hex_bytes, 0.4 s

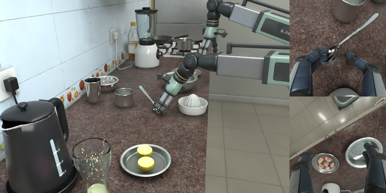R 322 307 1225, -3 100 3, -66 0 -75, 126, tips 0 -75 146, 12 74 147, -12 74 147. L 55 442 943, -50 82 26, 21 -17 96, 47, tips 0 32 146, 12 -31 147, -12 -35 147. Camera 1382, -1 40 92, 100 2 0

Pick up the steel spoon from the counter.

80080180080080080000080080080080080080080080080072C6067177E878C8059DC800800800800800800800825802
